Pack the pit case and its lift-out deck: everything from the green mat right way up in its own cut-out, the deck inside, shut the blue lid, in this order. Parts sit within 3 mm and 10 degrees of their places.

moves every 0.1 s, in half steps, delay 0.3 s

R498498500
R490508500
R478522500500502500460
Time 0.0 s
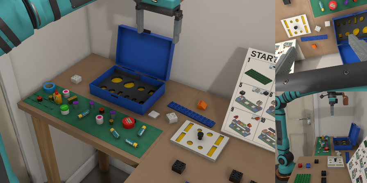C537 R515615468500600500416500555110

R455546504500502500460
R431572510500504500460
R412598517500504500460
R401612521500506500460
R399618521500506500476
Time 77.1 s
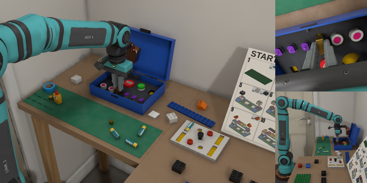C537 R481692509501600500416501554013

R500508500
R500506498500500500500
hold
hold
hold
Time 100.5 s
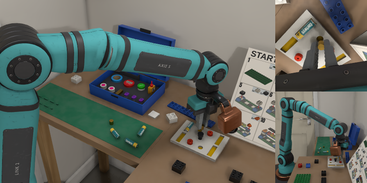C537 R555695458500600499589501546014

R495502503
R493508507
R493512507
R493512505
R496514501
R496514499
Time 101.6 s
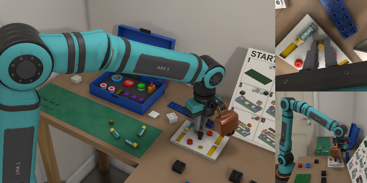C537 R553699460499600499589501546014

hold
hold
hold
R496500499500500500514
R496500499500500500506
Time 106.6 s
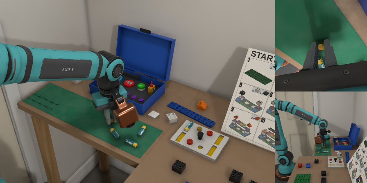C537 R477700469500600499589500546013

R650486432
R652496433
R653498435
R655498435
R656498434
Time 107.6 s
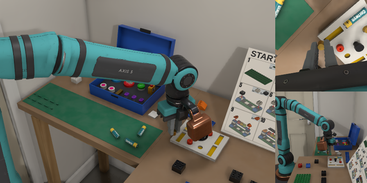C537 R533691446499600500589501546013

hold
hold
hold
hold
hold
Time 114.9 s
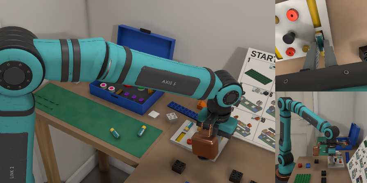C537 R560697435499600500583501445013

hold
hold
hold
hold
hold
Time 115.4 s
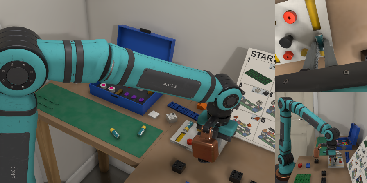C537 R560700435499600500584500445013

R498498500500500500515
R498498500500500500506
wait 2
R498486500
R496466499
R481454503500492500500
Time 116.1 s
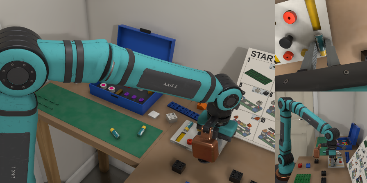C537 R560700435499600500584501445019

R456454509500482500500
R422466519500468500500
R387480529500452500500
R362488537500442500506
R347492541500436500500
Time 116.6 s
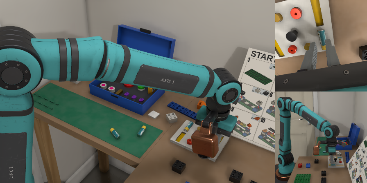C537 R558694436499600500586501448019

R341494540500436500500
R337496539500434500500
R335498538502434500500
R333500538502434502500
R333502538502436502500
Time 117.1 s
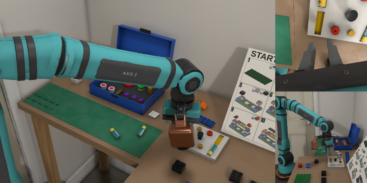C537 R531692443500600499599500486025

R335502537500436502500
R356504532500444500500
R390508526502456500500
R430510518502470502500
R464508510
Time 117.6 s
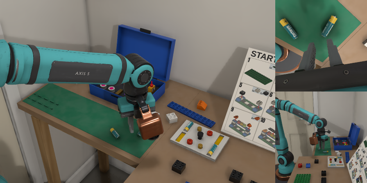C537 R496692451500600499594500534025

hold
hold
hold
R498516500
R498534502
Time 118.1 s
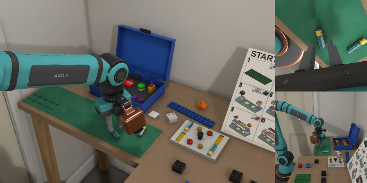C537 R481694455500600499585500553025

R498542502
R498534500
R498518500
R498508498500500500484
hold
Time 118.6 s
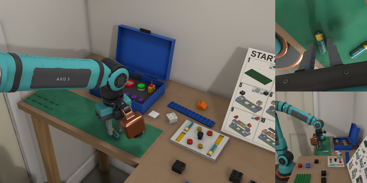C537 R480699455499600499585501553025

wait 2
R502496498500502500496
R515484496500510500504
R533466496500522500500
R568452493500542498500
R603448491500560498500
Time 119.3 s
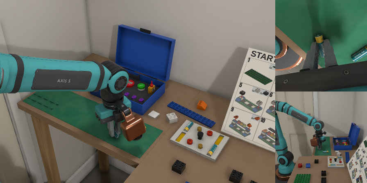C537 R480701455499600499585501553013

R632462490500576500500
R644478488500582500500
R648492489498586500500
R646498487498584498500
R640504488498584498500
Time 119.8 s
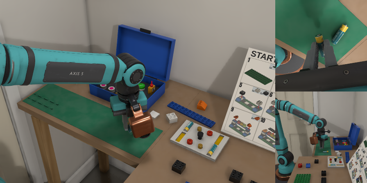C537 R496693454499600500597501523013

R632508488500578498500
R605516492500564500500
R576520493500544500500
R539516497500524498500
R517508497
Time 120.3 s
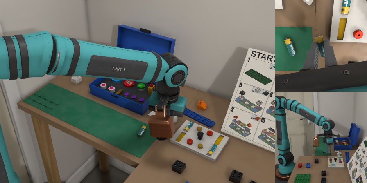C537 R526693452499600500593501463013

R502500498500504498500
R498498500
hold
hold
hold
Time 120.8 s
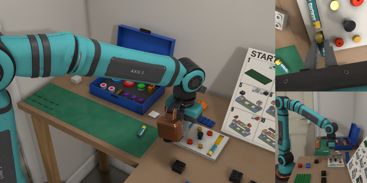C537 R537696451500600500583501445013

hold
hold
R496498501
hold
hold
R498496500
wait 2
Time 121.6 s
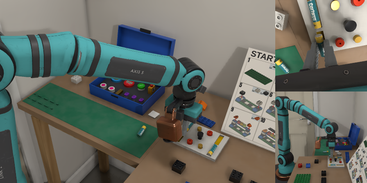C537 R536696451500600500583501444013

R498502498
R499508496
R499512496
R498512498
R498510500
R498510500
hold
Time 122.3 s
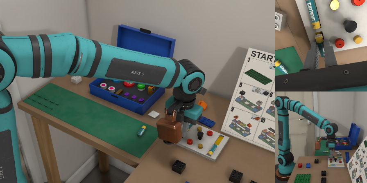C537 R537698451499600500583501444013

R498502498
hold
R498498500
hold
hold
R498498500500500500514
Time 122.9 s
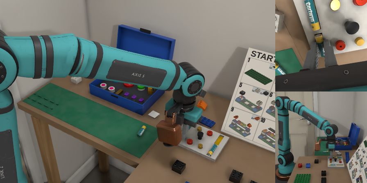C537 R537700451499600500583501444013

R498498500500500500506
hold
hold
R494484499
R487464502
R460454507500496500500
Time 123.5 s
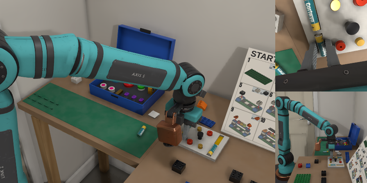C537 R537700451499600500583501444019

R420460515500490500500
R380474524500484500500
R351484529500478500500
R355494530500480500506
R380506524500482500500
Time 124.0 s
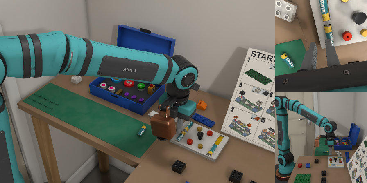C537 R529694452499600500585501447019

R420510517
R458510509
hold
hold
hold
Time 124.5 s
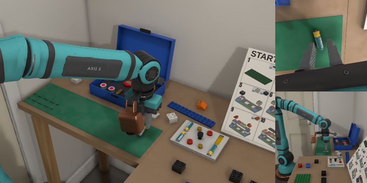C537 R504694458500600500591500458025

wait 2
R498514500500498500500
R500530500
R500538500
R500532498
R500520498
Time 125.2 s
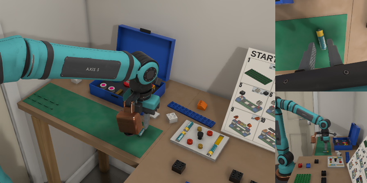C537 R503695458500600500591500458025

R498508498500500500484
hold
R498498500
hold
R502494498500500500496
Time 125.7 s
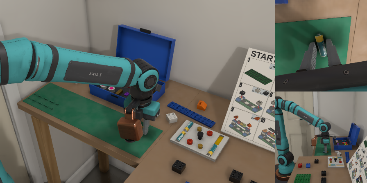C537 R503701458500600500591500459013

R519478497500500500504
R542456493500502500500
R583430488500506500500
R621416480500508500500
R646432475500510500500
R658460468500512500500
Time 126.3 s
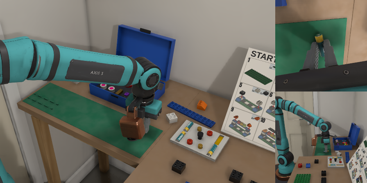C537 R506698458499600500591501459013

R662484469500512498500
R661498471498512498500
R659516473498512498500
R650534475498512498500
R623548479500510498500
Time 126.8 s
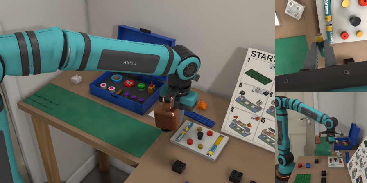C537 R535687453498600500588502452013

R590550483
R550536490
hold
hold
hold
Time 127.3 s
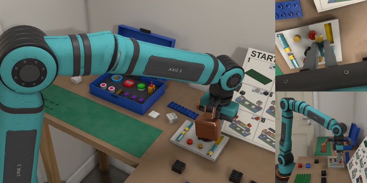C537 R565694448498600500584501446013

R500504498500502500500
R505510497500504500500
R505514497
R502512498
R498510498
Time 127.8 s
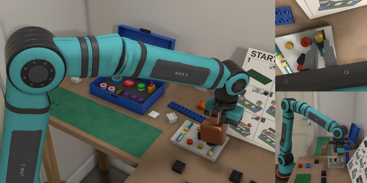C537 R568696448499600500584501445013

R498510500
hold
hold
hold
R498498500
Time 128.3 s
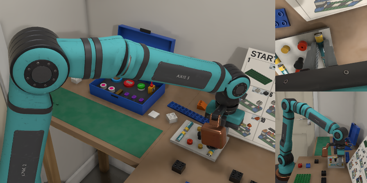C537 R569699447499600500583501444013

hold
hold
R498498500500500500514
R498498500500500500506
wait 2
R498490500
R500474500
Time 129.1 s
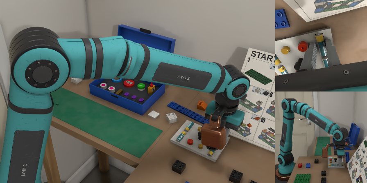C537 R569700447499600500583501444019

R494456499
R482440499
R455444500500498500500
R426462505500496500500
R413482507500496500515
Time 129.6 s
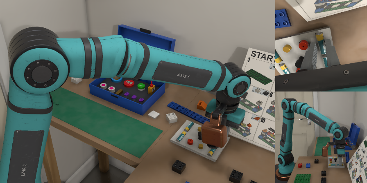C537 R569697447499600500583501444019

R421492509500496500500
R446496505
R471496503500498500500
hold
hold
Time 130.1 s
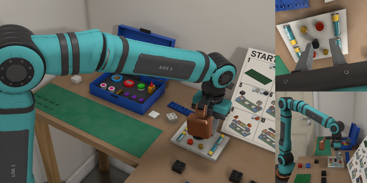C537 R556690448499600500584501446034

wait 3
R498516500
R500532500
R500540500
R500532500
R500518500
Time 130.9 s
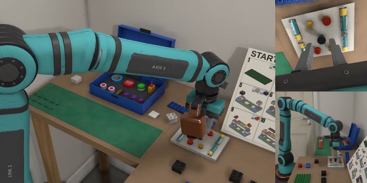C537 R552690449499600500585501447034

R498508500500500500477
hold
hold
hold
R498494500
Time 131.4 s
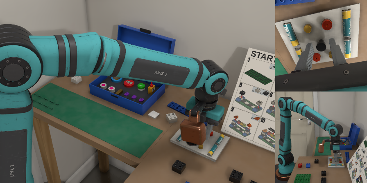C537 R553697449499600500585501447028

R498478502
R496454501
R491418503
R484392509500496498500
R466392531500482498500
R443408557500468500500
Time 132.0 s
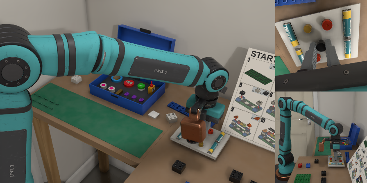C537 R553693449499600500585501447019

R421444584500452500500
R404468599500442500500
R393488605502436500500
R389494605502434500500
R389498605502432500500
